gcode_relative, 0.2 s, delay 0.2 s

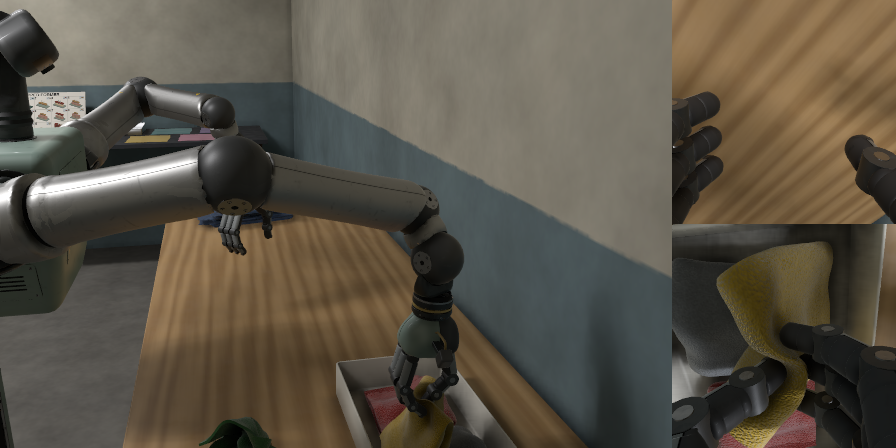R 668 -311 131, -6 0 -100, -100 2 6, 6, tips 0 -8 142, 23 7 144, 0 16 148, -23 7 145. L 456 330 199, 18 0 -98, 81 57 14, 79, tips 0 49 145, 23 -48 147, 0 -48 147, -23 -48 147. Base. Camera 367 -1116 674, 19 94 -29, 98 -20 0

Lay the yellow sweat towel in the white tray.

T1 G91 G1 X14.7 Y0.3 Z-13.9 A0.0 B-3.0 C0.1 S0.0
T2 G91 G1 X0.0 Y0.0 Z0.0 A0.0 B0.0 C0.0 S79.6
